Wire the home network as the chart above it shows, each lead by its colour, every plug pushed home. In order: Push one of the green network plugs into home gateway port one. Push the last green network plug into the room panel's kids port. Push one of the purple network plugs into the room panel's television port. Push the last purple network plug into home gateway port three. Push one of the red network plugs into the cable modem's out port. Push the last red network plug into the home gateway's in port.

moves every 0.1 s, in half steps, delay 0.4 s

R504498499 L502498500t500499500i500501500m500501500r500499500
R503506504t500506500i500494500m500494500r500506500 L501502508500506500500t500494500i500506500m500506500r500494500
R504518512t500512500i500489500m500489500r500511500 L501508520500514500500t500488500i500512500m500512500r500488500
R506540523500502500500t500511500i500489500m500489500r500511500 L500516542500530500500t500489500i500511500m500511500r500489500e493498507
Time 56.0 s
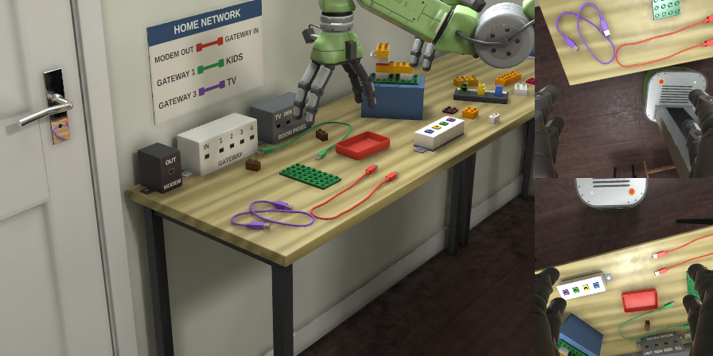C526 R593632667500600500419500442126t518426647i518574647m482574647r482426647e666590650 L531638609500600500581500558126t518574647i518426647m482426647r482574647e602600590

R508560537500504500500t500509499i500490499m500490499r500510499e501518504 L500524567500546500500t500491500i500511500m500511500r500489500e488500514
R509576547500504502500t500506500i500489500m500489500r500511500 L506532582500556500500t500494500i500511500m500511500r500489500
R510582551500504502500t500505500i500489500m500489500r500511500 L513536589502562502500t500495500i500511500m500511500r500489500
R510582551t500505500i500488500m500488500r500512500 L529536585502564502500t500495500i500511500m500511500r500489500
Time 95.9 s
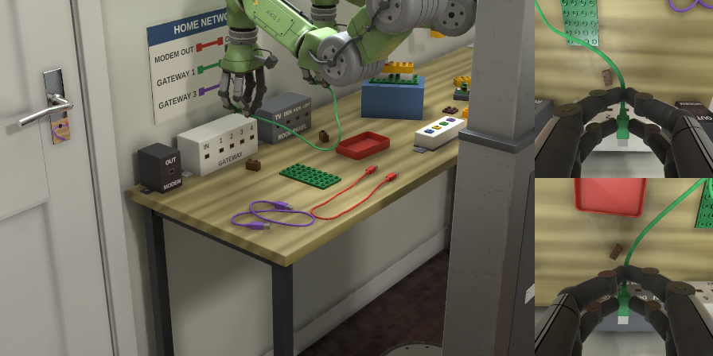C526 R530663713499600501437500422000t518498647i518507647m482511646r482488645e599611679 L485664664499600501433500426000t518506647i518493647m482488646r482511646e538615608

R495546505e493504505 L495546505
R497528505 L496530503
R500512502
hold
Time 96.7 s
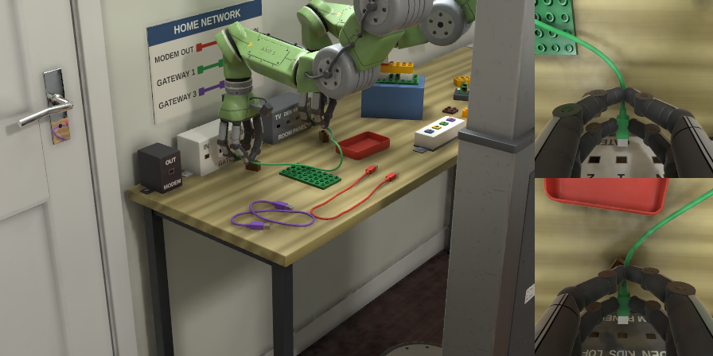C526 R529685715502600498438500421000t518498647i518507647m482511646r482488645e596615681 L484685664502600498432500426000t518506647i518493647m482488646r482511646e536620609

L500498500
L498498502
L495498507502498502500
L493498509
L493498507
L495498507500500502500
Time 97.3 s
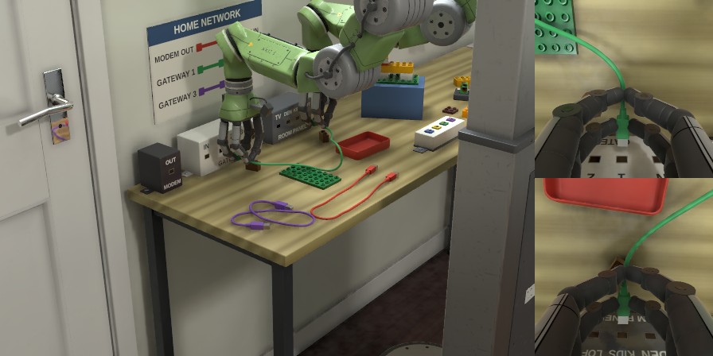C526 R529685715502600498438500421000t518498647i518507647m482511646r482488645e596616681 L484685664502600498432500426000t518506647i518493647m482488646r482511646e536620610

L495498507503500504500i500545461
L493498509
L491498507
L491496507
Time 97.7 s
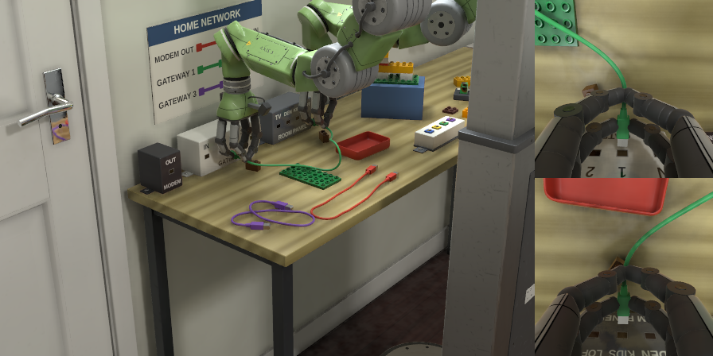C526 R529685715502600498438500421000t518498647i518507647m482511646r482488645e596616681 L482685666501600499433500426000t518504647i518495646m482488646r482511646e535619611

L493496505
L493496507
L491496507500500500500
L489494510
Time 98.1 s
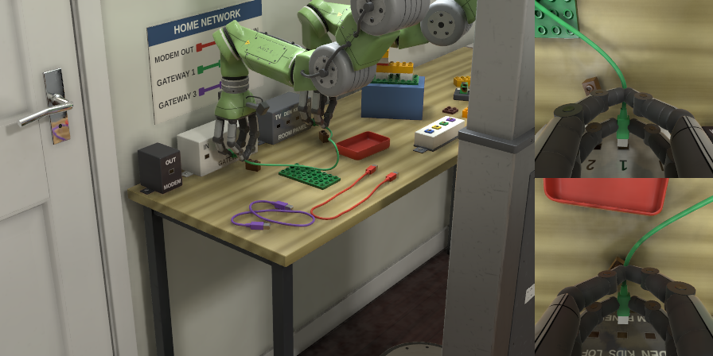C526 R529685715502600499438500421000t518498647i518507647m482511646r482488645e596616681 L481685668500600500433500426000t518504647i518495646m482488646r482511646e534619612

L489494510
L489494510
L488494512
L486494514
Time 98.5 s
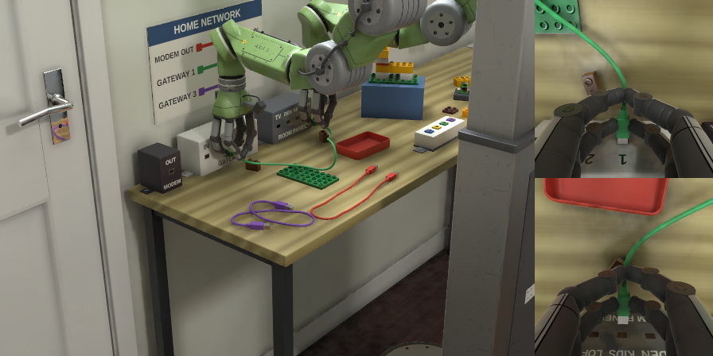C526 R529685715502600499438500421000t518498647i518507647m482511646r482488645e596616681 L479685669500600500433500426000t518504647i518495646m482488646r482511646e532619614

L486496514
L484494515
L480494517t500466475
L480494517
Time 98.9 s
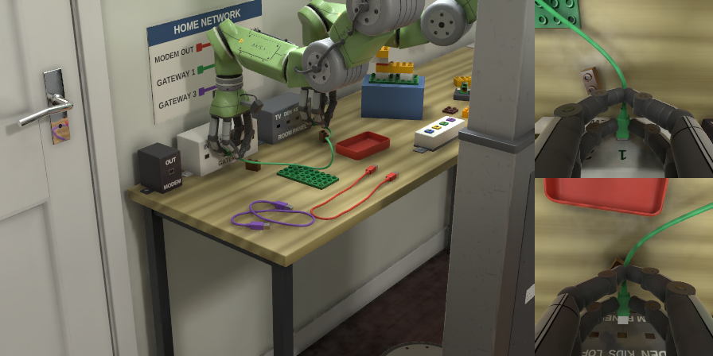C526 R529684715502600499438500421000t518498647i518507647m482511646r482488645e596615681 L478685670501600499433500426000t518504646i518495646m482488646r482511646e530618616

hold
L480494517
hold
L496502503500500500500
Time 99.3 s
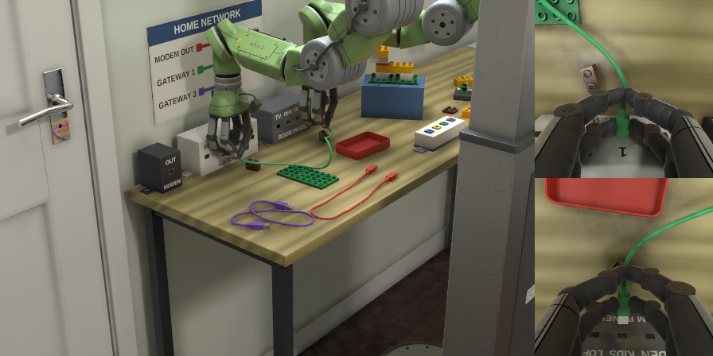C526 R529684715502600499438500421000t518498647i518507647m482511646r482488645e596615681 L478685670501600499433500426000t518504647i518495646m482488646r482511646e530618616

hold
hold
hold
hold
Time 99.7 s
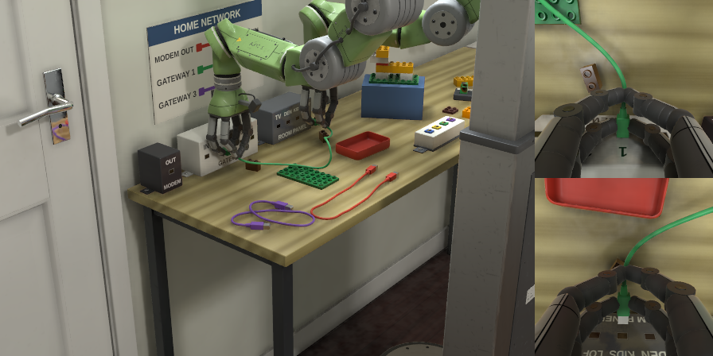C526 R530684714502600499438500421000t518498647i518507647m482511646r482488645e596615681 L478685670501600499433500426000t518504647i518495646m482488646r482511646e530618616

hold
hold
R496500503 L494500503t500467476i500544463m500545467r500456467
R495500505 L496500503t500478485i500532477m500534479r500467479
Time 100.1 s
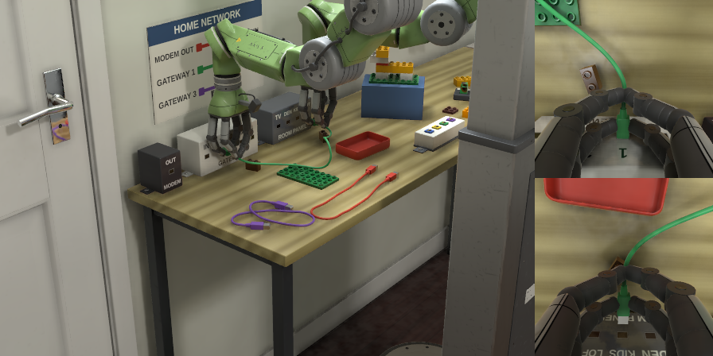C526 R529685715502600499438500421000t518498647i518507647m482511646r482488645e596615681 L478685670502600498433500426000t518504647i518495646m482488646r482511646e530618616

R495500507 L498498500t500500496i500505494m500510495r500490495
Lt500514500i500487500m500494500r500507500
Lt500516501i500483501m500492501r500509501
Lt500514502i500482503m500492501r500509501
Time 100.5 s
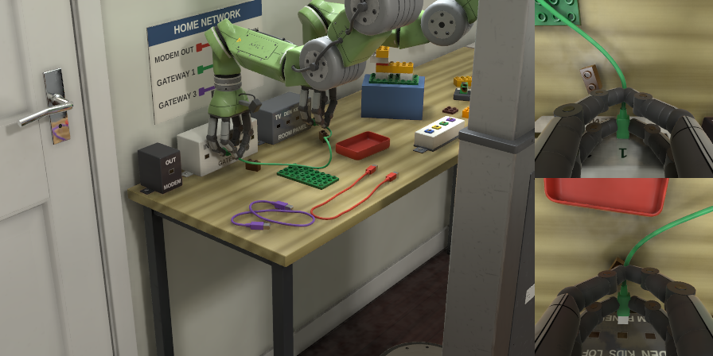C526 R529684715502600499438500421000t518498647i518507647m482511646r482488645e595615681 L478685670502600498433500426000t518504646i518495646m482488646r482511646e530618616

L504496497t500505501i500490502r500505501
L507488495i500498500m500499500r500501500
L513470490t500499500i500502500
L518454483
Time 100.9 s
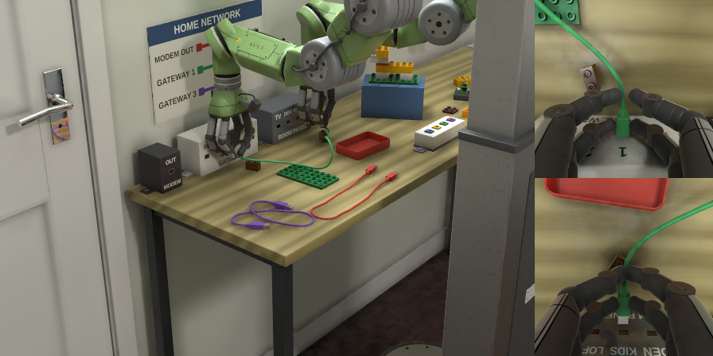C526 R528685716502600498438500421000t518498647i518507647m482511646r482488645e595615681 L477685671501600499433500426019t518518646i518483646m482482646r482518646e530618616

L529440476502500500500
L538436468502500502500
L536446470
L529460477
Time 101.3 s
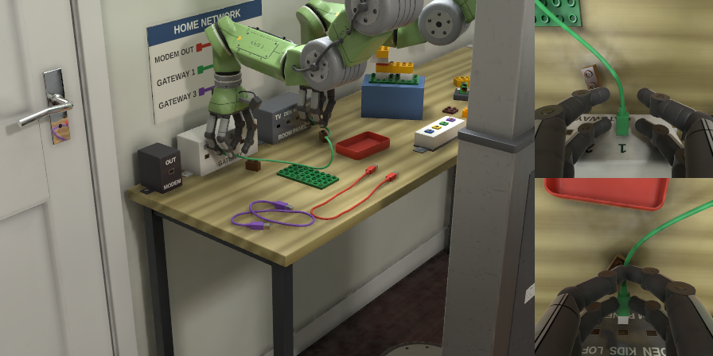C526 R528685716502600498438500421000t518498647i518507647m482511646r482488645e595615681 L479681669501600499433500426026t518520647i518479647m482479647r482521646e532617614

R500500500 L516478487500500500500
hold
hold
hold
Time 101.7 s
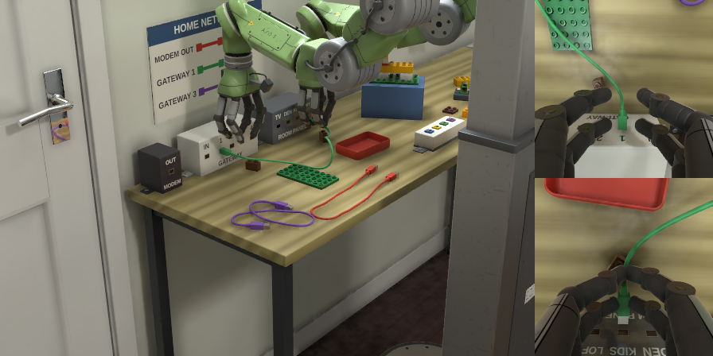C526 R528685716502600498438500421000t518498647i518507647m482511646r482488645e595615681 L485669664500600500433500426024t518520647i518480647m482480647r482520646e538616608

hold
hold
R504498497
L504500497
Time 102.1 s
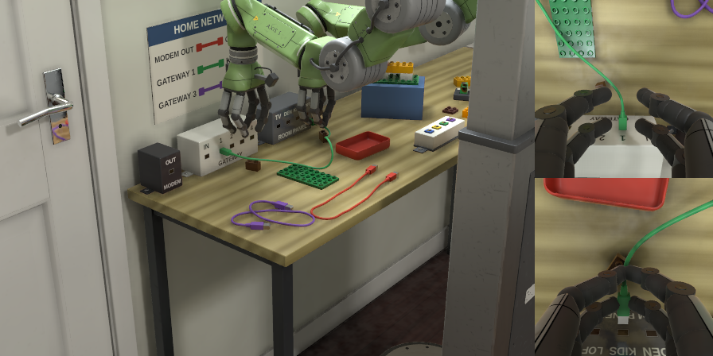C526 R528685716502600498438500421000t518498647i518507647m482511646r482488645e595615681 L486668663500600500433500426024t518520647i518480647m482480647r482520646e539616607

hold
hold
hold
R500498502
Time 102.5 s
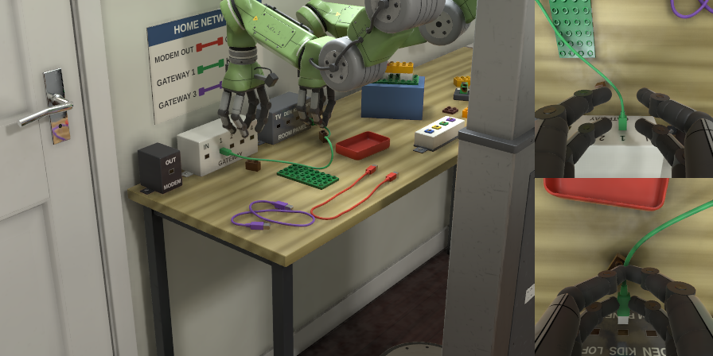C526 R528685716502600499438500421000t518498647i518507647m482511646r482488645e595615681 L486668663500600500433500426024t518520647i518480647m482480647r482520646e539616607

R497498505498500500500 L502498500
R493500505
R491500505496500501500
R493498507
R493496509498500500500
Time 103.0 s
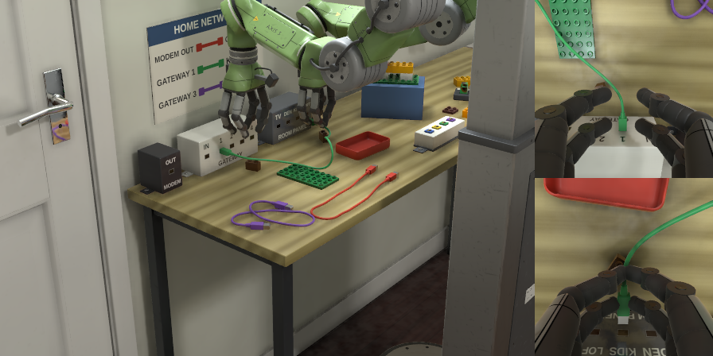C526 R528685716502600498438500421000t518498647i518507647m482511646r482488645e594615682 L486668663500600500433500426024t518520647i518480647m482480647r482520646e539616607

R493498507
R493498507
R493496507
R493496507
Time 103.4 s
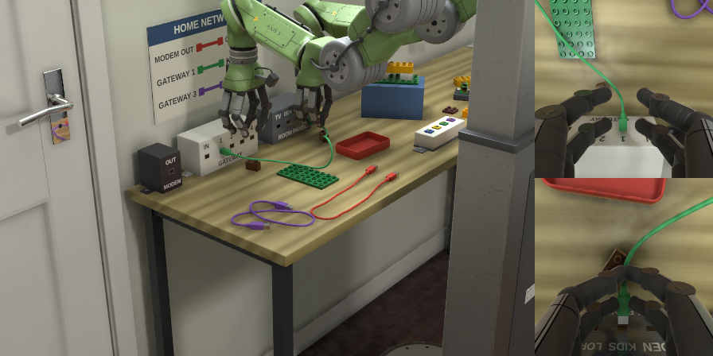C526 R526685718502600496438498421000t518498647i518507647m482511646r482488645e592615683 L486668663500600500433500426024t518520647i518480647m482480647r482520646e539616607

R491496507
R489496508
R491496507
R489494510
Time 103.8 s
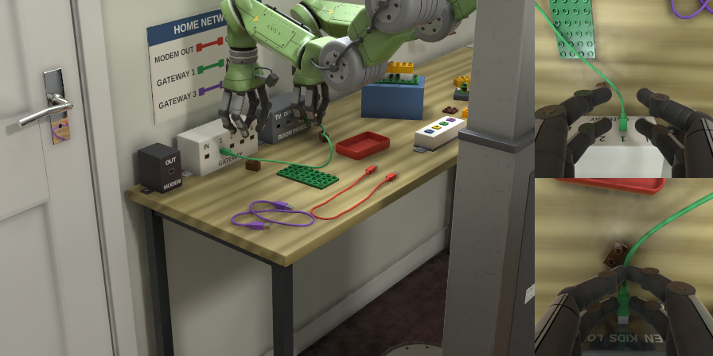C526 R525685719502600496438498421000t518498647i518507647m482511646r482488645e590614685 L486668663500600500433500426024t518520647i518480647m482480647r482520646e539616607

R488494512
R486494512
R488494512
R484494515
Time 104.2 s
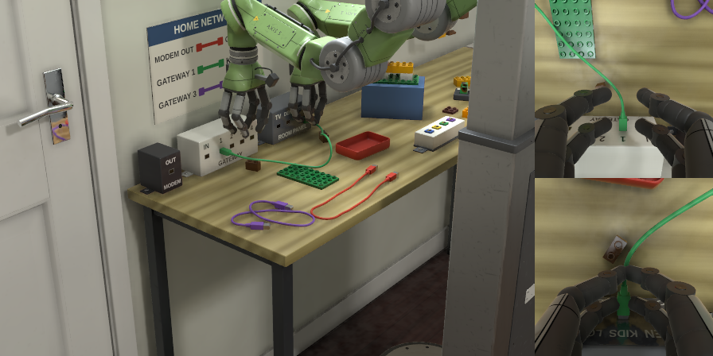C526 R523685720503600495438498421000t518498647i518507647m482511646r482488645e588614686 L486668663500600500433500426024t518520647i518480647m482480647r482520646e539616607

R480494517
R479494519
hold
hold
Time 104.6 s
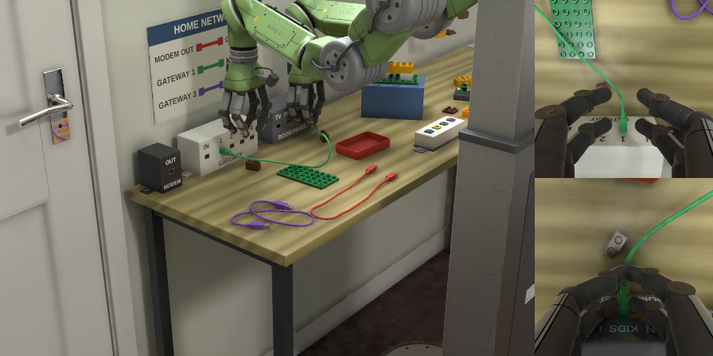C526 R522685721503600495438498422000t518498647i518507647m482511646r482488645e586613687 L487668662500600500433500426024t518520647i518480647m482480647r482520646e539616607

L494502501500498500500
R482494517t500529478i500458467m500459470r500540473 L486502490500490500500
R486494514503500504500t500510491i500479486m500477487r500522489 L474500476500478498500
R489496510502500502500t500489499i500504498m500501499r500500499 L458498450500458498500
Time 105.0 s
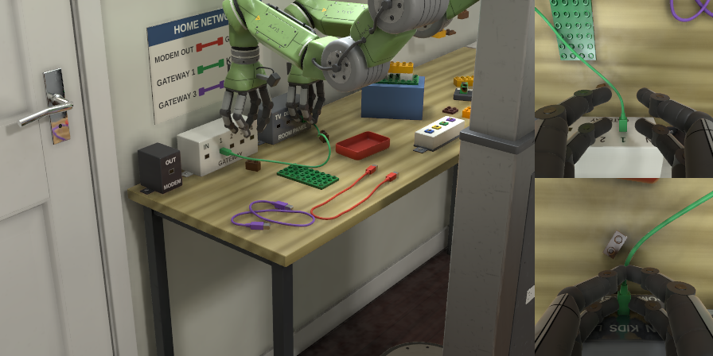C526 R522685721504600494438498422000t519498647i518507647m482511646r482488645e585613688 L487667662500600500433500426024t518520647i518480647m482480647r482520646e539616607

R495496505t500483500i500513500m500508500r500492501 L445496429500442500500
R498498500500500500500t500484501i500516501m500509500r500491501 L439494416498434500500
R504498497t500491501m500508500r500492501 L438492412498432500500
R506494497i500504500m500503500r500492501 L442492412498432500500
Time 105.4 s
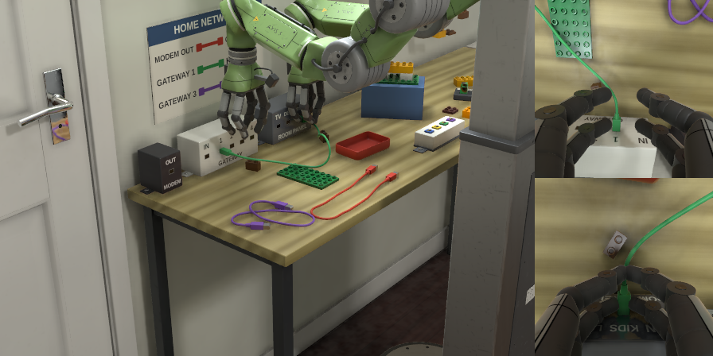C526 R522684721503600494438498422000t519497646i518507647m482512646r482488645e586613687 L485667659500600501438500421024t518520647i518480647m482480647r482520646e539616606

R508486497500498500500 L447492417500436502500
R509472493500496500500i500499500 L461494439498452502500
R510458488500488500500r500501500 L476496461498470502500
R507452481498470502500r500503500 L489496481498486500500
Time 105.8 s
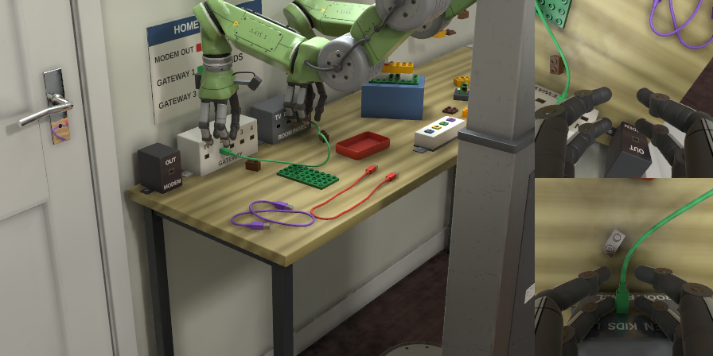C526 R521684721503600494438498422024t519480646i518520646m482520646r482482646e586613687 L472666644501600500478501402024t518520647i518480647m482480647r482520646e538614604

R500450476498450502500
R492454471498434502500
R485458466498424502500r500501500
R482470458496420503500
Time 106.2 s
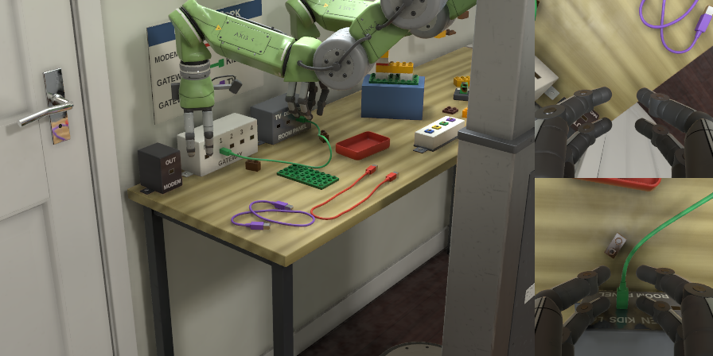C526 R523678720503600495443498418025t519479646i518520646m482521646r482477647e589612685 L463666630500600500514500401024t518520647i518480647m482480647r482520646e535613603

R479478453497420505500
R480488450497420505500
R480490448499420504500
R478492447498420502500
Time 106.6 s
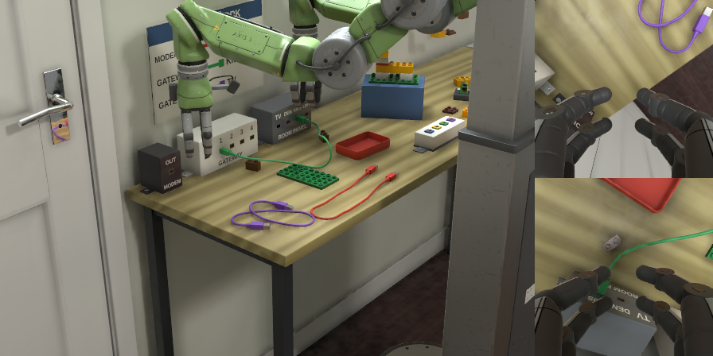C526 R521669713503600495486496401025t519479646i518520646m482521646r482480647e588608683 L463665630500600500515500401024t518520647i518480647m482480647r482520646e534613603

R478494447498420502500e486482488 Le498502500
R476494449499420504500
R478496449499420504500
R476496447499420504500
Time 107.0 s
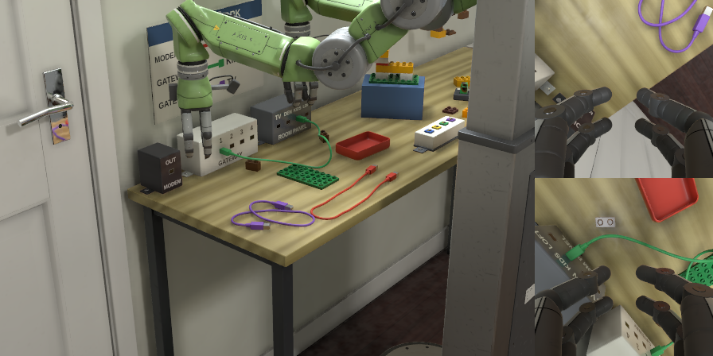C526 R517667704503600496536495407025t519479646i518520646m482521646r482480647e587607681 L463665630500600500515500401024t518520647i518480647m482480647r482520646e535613603

R478496447498420502500
R478494449498420502500
R478494449499420504500
R478494449501422504500
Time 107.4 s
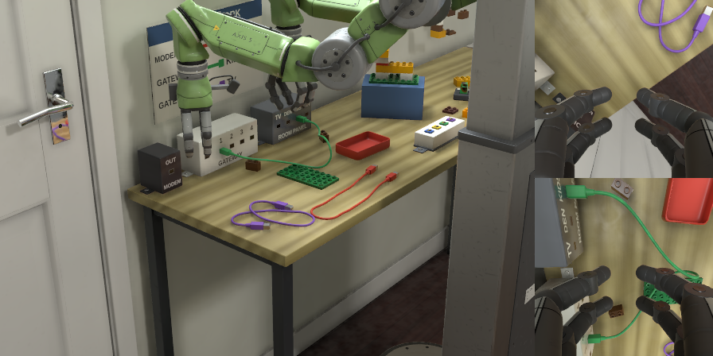C526 R511666692504600498585496447025t519479646i518520646m482521646r482480647e584603678 L463665630500600500515500401024t518520647i518480647m482480647r482520646e534613603

R478494447500420502500
R478494449500422502500
R481496452498426502500
R486496464498442502500
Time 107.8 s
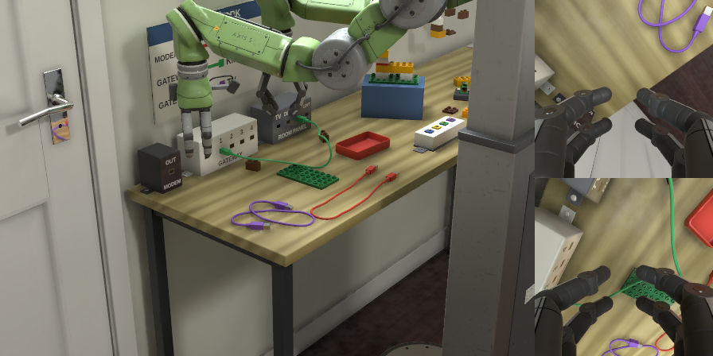C526 R506665682503600499600497501025t519479646i518520646m482521646r482480647e580601674 L463665630500600500515500401024t518520647i518480647m482480647r482520646e535613603

R490496475500462502500
R498498488500482502500
hold
hold
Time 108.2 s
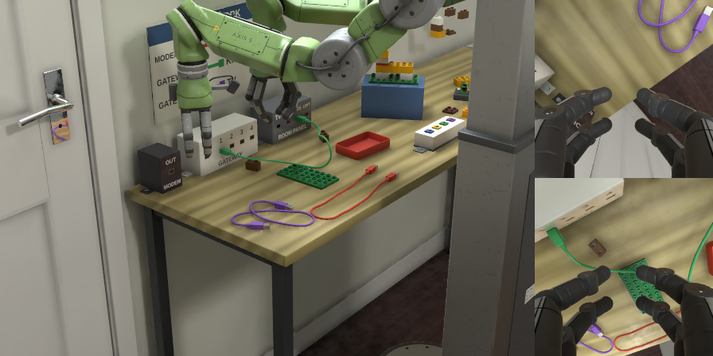C526 R501664672502600501585498552025t519479646i518520646m482521646r482480647e576599671 L463665630500600500515500401024t518520647i518480647m482480647r482520646e535613603

R502498502500500500500
hold
hold
hold
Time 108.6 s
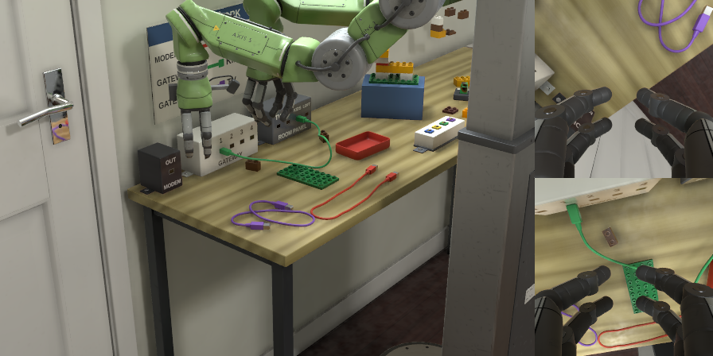C526 R500664669501600501578498562025t519479646i518520646m482521646r482480647e576599671 L463665630500600500515500401024t518520647i518480647m482480647r482520646e535613603

hold
L504498501
hold
L502498502
R502500502
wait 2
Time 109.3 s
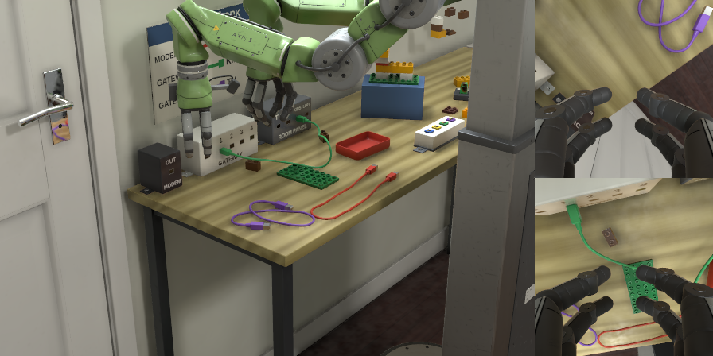C526 R500664669502600501578498562025t519479646i518520646m482521646r482480647e576599671 L463665630500600500515500401024t518520647i518480647m482480647r482520646e535613603

B498502500
B493510500
B486521500
B478533500
B472542500
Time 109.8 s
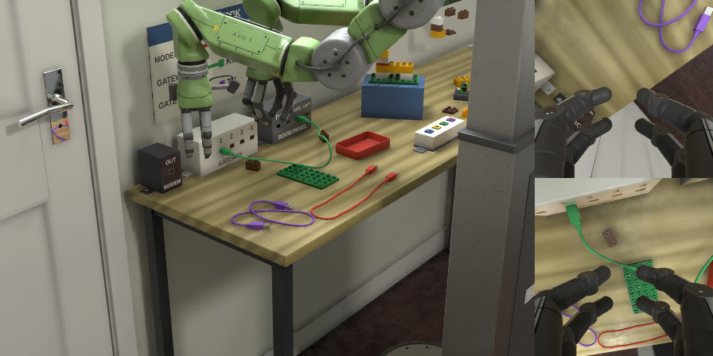C526 R500664670502600501578498562025t519479646i518520646m482521646r482480647e576599671 L463665630500600500515500401024t518520647i518480647m482480647r482520646e534613603

B466549500
B464553500
B462555500
B463555499
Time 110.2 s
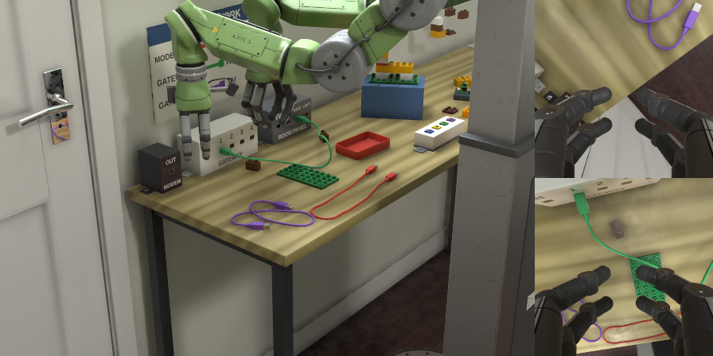C526 R499664660501600500578499562025t519480646i518520646m482521646r482480647e574599656 L462665620500600499515499401024t518520647i518480647m482480647r482520646e533613589

B465552499
B470546500
B475537500
B481528500
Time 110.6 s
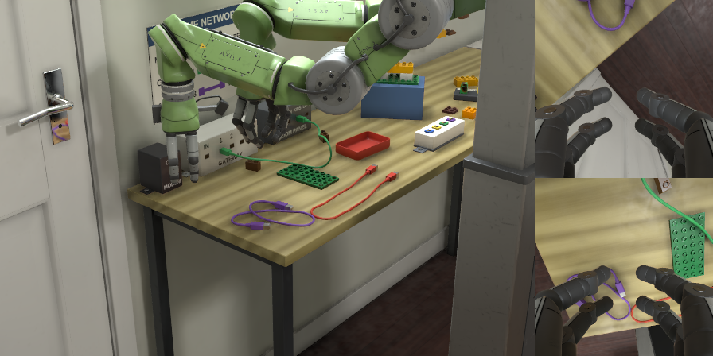C526 R495664631502600501578498562025t519480646i518520646m482521646r482480647e571599630 L458665592500600500515500401024t518520647i518480647m482480647r482520646e529613562

B488517500
hold
hold
hold
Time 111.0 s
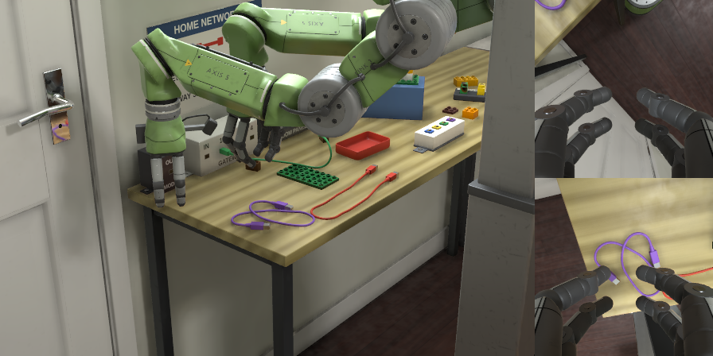C526 R492664610502600502578498562025t519480646i518520646m482521646r482480647e568599611 L455666571500600500515500401024t518520647i518480647m482480647r482520646e526613543

hold
hold
hold
hold
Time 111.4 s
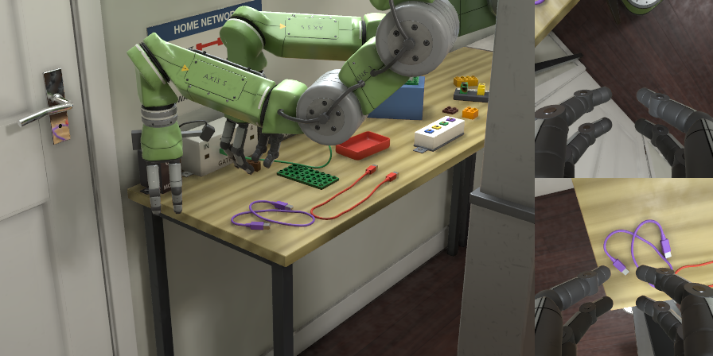C526 R492664608502600501578498562025t519480646i518520646m482521646r482480647e568599609 L455665568500600500515500401024t518520647i518480647m482480647r482520646e526613541

hold
hold
hold
R500508500498488502500
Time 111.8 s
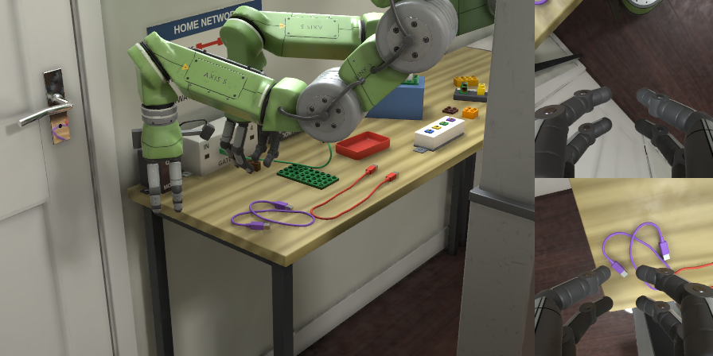C526 R491664607502600501578498562025t519480646i518520646m482521646r482480647e568599609 L455665568500600500515500401024t518520647i518480647m482480647r482520646e526613541

R497518494496472503500
R496534488498452502500
R492548485500436502500
R490556485500426502500
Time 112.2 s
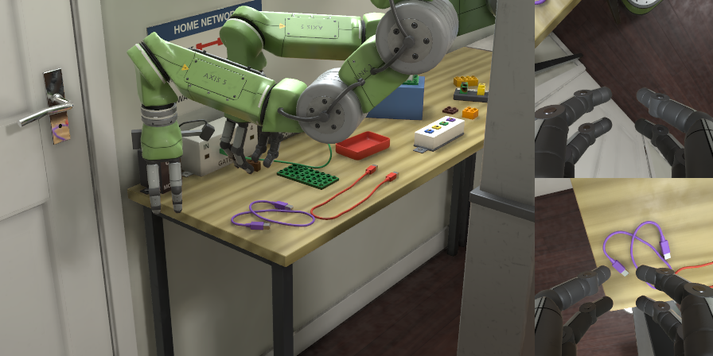C526 R491664608502600501578498563025t519480646i518520646m482521646r482480647e568599609 L455665568500600500515500401024t518520647i518480647m482480647r482520646e526613541

R490552487498426500500
R493542491498442500500
R497528492498460502500
R501512496500480502500
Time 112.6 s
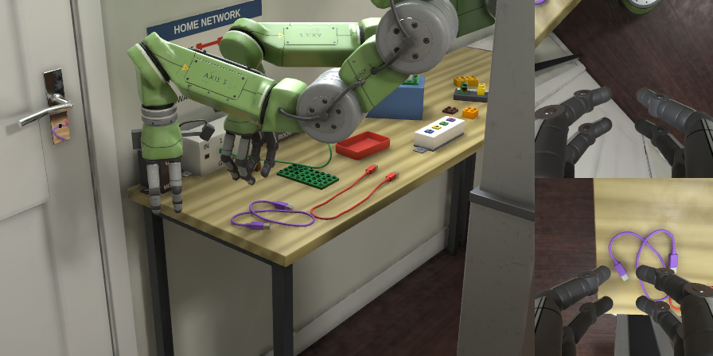C526 R489672605500600500550499587025t519480646i518520646m482521646r482480647e565600608 L455665568500600500515500401024t518520647i518480647m482480647r482520646e526613541

hold
R502498500
hold
hold
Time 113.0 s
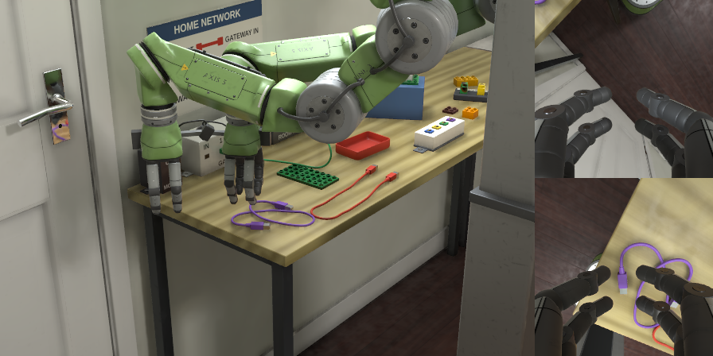C526 R488681603500600500515500599025t519480646i518520646m482521646r482480647e563601607 L454666568500600500515500401024t518520647i518480647m482480647r482520646e526613541

R502510500
R502526500
R502544500500502500500
R502552498
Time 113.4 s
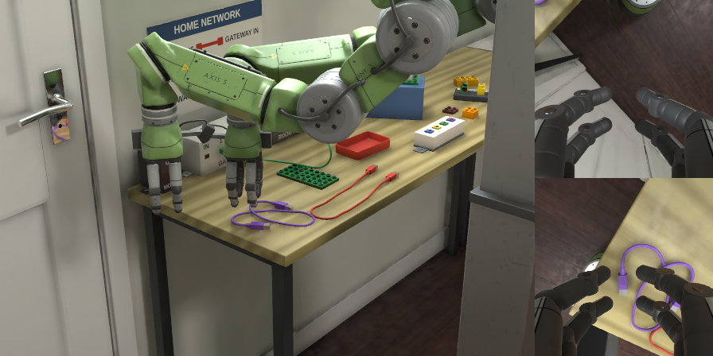C526 R488681603500600500514500599025t519480646i518520646m482521646r482480647e563601607 L455665568500600500515500401024t518520647i518480647m482480647r482520646e526613541

R504546499
R504534499
R502522500
R502512500
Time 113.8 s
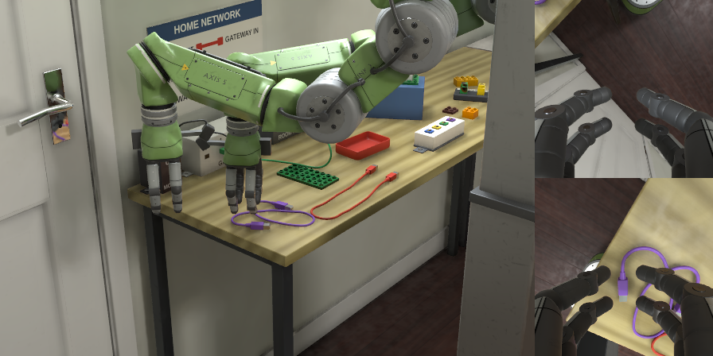C526 R487687603501600500515500599025t519480646i518520646m482521646r482480647e561603607 L455665568500600500515500401024t518520647i518480647m482480647r482520646e526613541

hold
hold
hold
Rt500505500i500496500m500496500r500505500
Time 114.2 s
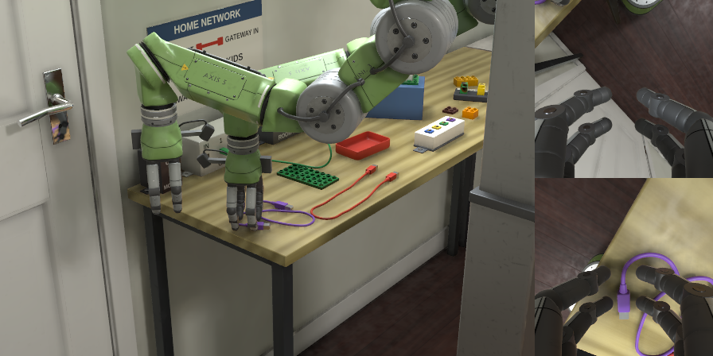C526 R487694603501600500515500599025t519480646i518520646m482521646r482480647e560604607 L455665568500600500515500401024t518520647i518480647m482480647r482520646e526613541

hold
Rt500505500r500505500
Rt500505500i500496500m500496500r500505500
Rt500505500r500505500
Rt500505500i500496501m500496501r500505500
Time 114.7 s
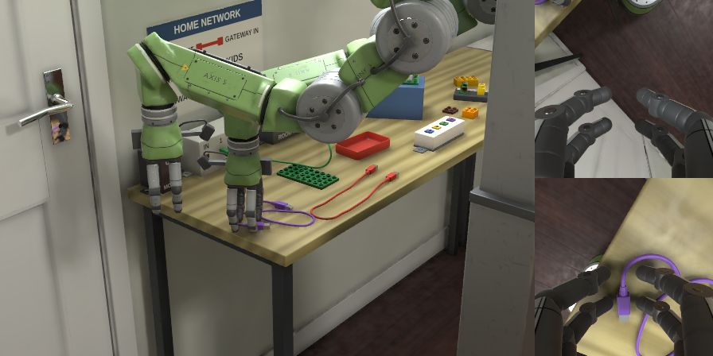C526 R488694603500600500515500599020t519482646i518519646m482519646r482482647e560604607 L455665568500600500515500401024t518520647i518480647m482480647r482520646e526613541

Rt500505500i500496500m500501500r500501499
Rt500505500i500496500m500501500r500500499
Rt500505500i500495500
Rt500505500i500495500
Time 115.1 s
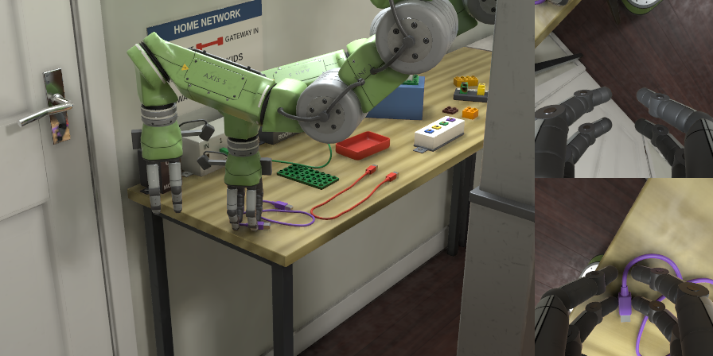C526 R488694603500600500515500599010t519489646i518514646m482515646r482487647e560604607 L455665568500600500515500401024t518520647i518480647m482480647r482520646e526613541

Rt500505500i500494500
Rt500506499i500493499
Rt500503499i500495499
Rt500516492i500478489m500480492r500519492
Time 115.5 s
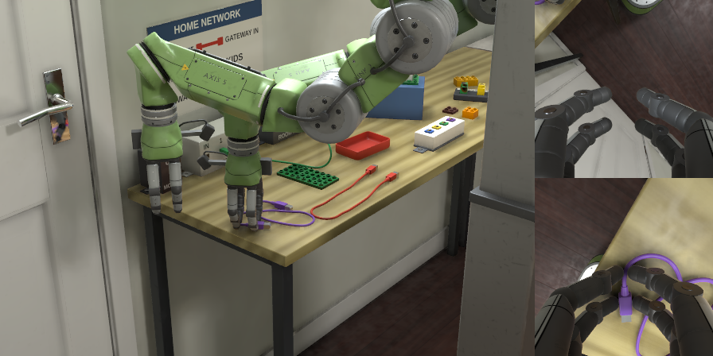C526 R488694603500600500515500599002t519493647i518512647m482516647r482487646e560604607 L455665568500600500515500401024t518520647i518480647m482480647r482520646e526613541

Rt500529482i500461474m500463479r500536479
Rt500537472i500451458m500453465r500545465
Ri500452460m500454466r500544466
hold
